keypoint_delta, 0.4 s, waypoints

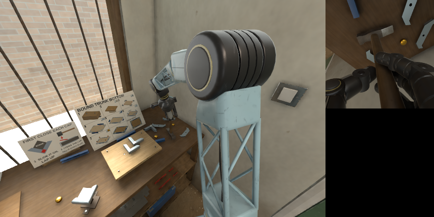R 62 518 684, 30 94 18, -8 -16 98, 14, tips 0 -16 174, 30 1 174, 0 21 178, -30 2 174. Base. Head -12 33. Camera 702, 0 55 83, 100 0 0

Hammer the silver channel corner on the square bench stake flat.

R500493500499498514501502487t500515494i500496499m500481494r500495499 B500500500
